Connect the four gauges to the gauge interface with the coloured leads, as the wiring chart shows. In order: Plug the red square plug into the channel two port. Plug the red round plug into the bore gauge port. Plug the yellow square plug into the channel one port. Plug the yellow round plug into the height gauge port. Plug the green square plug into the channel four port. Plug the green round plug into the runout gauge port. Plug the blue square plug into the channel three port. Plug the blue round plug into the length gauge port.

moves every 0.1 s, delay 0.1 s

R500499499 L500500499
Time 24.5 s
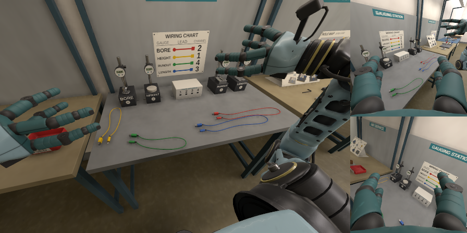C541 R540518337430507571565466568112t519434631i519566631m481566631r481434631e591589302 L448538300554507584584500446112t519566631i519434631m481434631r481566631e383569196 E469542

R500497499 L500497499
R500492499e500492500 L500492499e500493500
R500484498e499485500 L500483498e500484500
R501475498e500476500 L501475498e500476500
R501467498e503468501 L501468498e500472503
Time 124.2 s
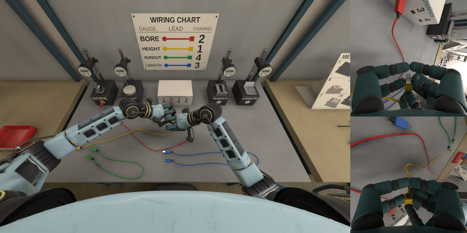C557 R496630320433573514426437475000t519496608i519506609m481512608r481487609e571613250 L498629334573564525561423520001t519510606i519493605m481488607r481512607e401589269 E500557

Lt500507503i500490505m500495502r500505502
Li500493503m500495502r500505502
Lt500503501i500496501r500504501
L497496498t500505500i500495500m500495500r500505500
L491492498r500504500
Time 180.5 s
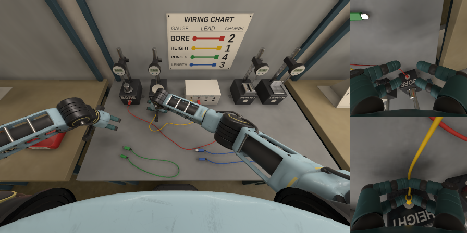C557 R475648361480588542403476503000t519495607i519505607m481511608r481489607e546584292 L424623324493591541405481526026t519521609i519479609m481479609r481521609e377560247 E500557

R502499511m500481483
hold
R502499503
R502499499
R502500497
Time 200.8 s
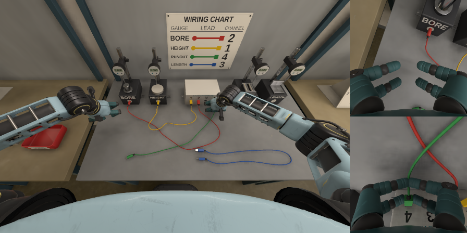C557 R557647360498593537400499496000t519495607i519505608m481512608r481487608e604579280 L424620332493591541595494531026t519521609i519479609m481479609r481521609e378560252 E500557

hold
R501499505
R501499508
R501499511
R500500511
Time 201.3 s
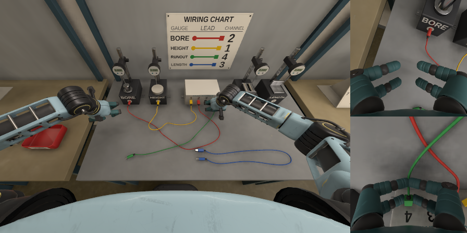C557 R558647361498593537400499496000t519495607i519505608m481512608r481487608e603579281 L424620332493591541595494531026t519521609i519479609m481479609r481521609e378560252 E500557

R500499510
hold
R501499502
R501499499
R501499497
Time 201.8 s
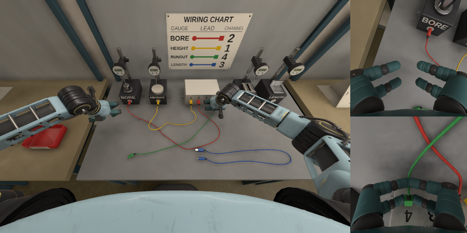C557 R558647363498593538400499496000t519496607i519505608m481512608r481487608e602579282 L424620332493591541595494531026t519521609i519479609m481479609r481521609e378561253 E500557

R500499496
hold
hold
hold
Rt500511490i500483483m500481483 L501500500501497499500t500502500i500498500m500498500r500502500
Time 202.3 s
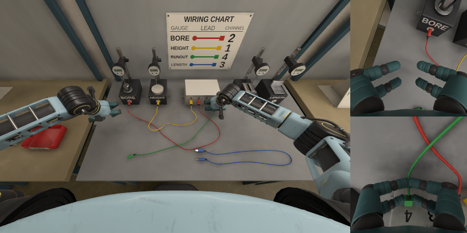C557 R558647361498593537400499496000t519496607i519505608m481512608r481487608e603579280 L424620331493591541595494531026t519521609i519479609m481479609r481521609e378560251 E500557

R500499497t500506494i500489489m500486489r500514489 L503502503501492496500
R500494494t500495499i500502498m500496497r500504497 L506506507502483491500
R501486490t500487501i500512501m500505500r500496500 L508510510502474487500
R503474482502500500500t500487502i500514502m500506501r500495501 L511514509502464482500
R507463474504499499500t500490502i500512502m500504500 L514516504501458479500
